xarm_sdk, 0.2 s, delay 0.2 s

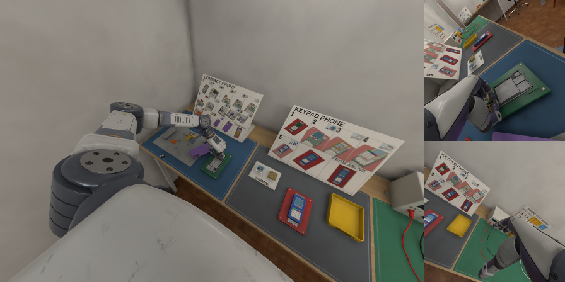R 405 -425 1266, 0 0 -100, 100 0 0, 96, tips 15 -12 123, 21 106 124, 4 106 125, -13 107 122, -28 104 102. L 478 305 870, 0 0 -100, -9 100 0, 2, tips 18 -34 106, 18 -57 108, 7 -44 64, -10 -42 58, -22 -42 52. Head 39 50. Camera 110 48 1539, 50 40 -77, 62 -78 0
right.set_servo_cartesian([404.9, -425.0, 1266.0, -180.0, 0.0, 90.1])
right.set_gripper_position(850)
right.move_thumb(14.9, -12.0, 123.1)
right.move_index(21.1, 105.6, 124.2)
right.move_middle(3.9, 106.3, 125.3)
right.move_ring(-12.6, 106.7, 121.6)
right.move_little(-28.1, 104.4, 102.2)
left.set_servo_cartesian([478.1, 305.1, 869.9, -179.9, -0.2, -175.1])
left.set_gripper_position(15)
left.move_thumb(17.6, -33.9, 106.3)
left.move_index(18.4, -57.0, 108.3)
left.move_middle(6.6, -44.3, 64.4)
left.move_ring(-10.4, -41.7, 57.8)
left.move_little(-21.7, -41.7, 52.4)
head.move(38.5, 50.0)

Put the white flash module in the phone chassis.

right.set_servo_cartesian([404.8, -425.0, 1266.1, -180.0, 0.0, 90.1])
left.set_servo_cartesian([478.0, 305.3, 864.4, -179.9, -0.2, -174.6])
left.set_gripper_position(0)
left.move_thumb(17.4, -37.7, 104.8)
left.move_index(18.7, -53.3, 106.5)
left.move_ring(-10.6, -41.9, 57.7)
left.move_little(-20.9, -40.8, 53.0)
